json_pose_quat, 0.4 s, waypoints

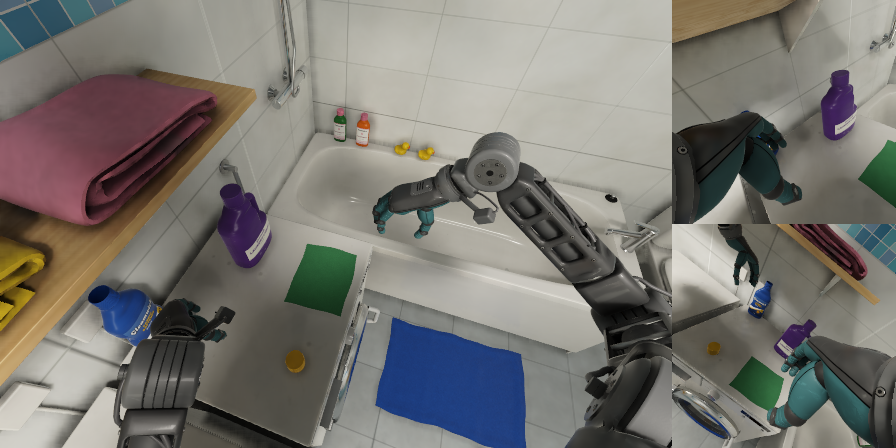R 399 -385 364, -1 0 -100, 81 58 -1, 60, tips 15 13 124, 21 87 126, 4 89 125, -12 90 122. L 514 19 307, 7 -27 -96, -97 -25 0, 65, tips 15 -11 126, 21 -89 126, 4 -94 125, -12 -97 122. Base. Camera 216 -48 872, 45 -39 -80, -65 -76 0
{"right": {"position": [0.399, -0.385, 0.364], "rotation": [0.003, -0.457, -0.890, 0.002], "gripper": 0.060, "thumb": [0.015, 0.013, 0.124], "index": [0.021, 0.087, 0.126], "middle": [0.004, 0.089, 0.125], "ring": [-0.012, 0.090, 0.122]}, "left": {"position": [0.514, 0.019, 0.307], "rotation": [0.084, 0.782, -0.607, 0.111], "gripper": 0.065, "thumb": [0.015, -0.011, 0.126], "index": [0.021, -0.089, 0.126], "middle": [0.004, -0.094, 0.125], "ring": [-0.012, -0.097, 0.122]}, "base": [0.000, 0.000, 0.000]}

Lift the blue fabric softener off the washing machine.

{"right": {"position": [0.414, -0.291, 0.279], "rotation": [0.002, -0.219, -0.976, 0.002], "gripper": 0.070, "thumb": [0.015, 0.004, 0.124], "index": [0.021, 0.089, 0.125]}, "left": {"position": [0.557, 0.054, 0.250], "rotation": [0.135, 0.823, -0.506, 0.219], "gripper": 0.084, "thumb": [0.015, 0.003, 0.124], "index": [0.021, -0.097, 0.126], "middle": [0.004, -0.096, 0.125]}}
